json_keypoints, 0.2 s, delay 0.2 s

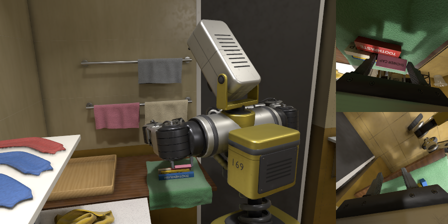R 423 -177 81, 0 1 -100, -84 54 1, 51. L 437 -10 46, -45 14 -88, -29 -96 -1, 85. Base. Camera -528 501 571, 89 -41 -23, -42 -91 -3
{"right": {"points": [423.5, -178.1, 201.4, 452.9, -196.7, 81.2, 393.1, -158.2, 81.6]}, "left": {"points": [490.8, -27.1, 151.3, 421.5, -60.2, 45.2, 452.0, 40.2, 45.8]}, "base": [0.0, 0.0, 0.000]}

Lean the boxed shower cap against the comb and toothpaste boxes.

{"right": {"points": [423.3, -177.9, 201.4, 452.7, -196.7, 81.2, 392.8, -158.1, 81.6]}, "left": {"points": [461.3, -17.1, 163.4, 415.7, -59.8, 47.6, 447.1, 43.4, 47.4]}, "base": [0.1, 0.0, 0.000]}
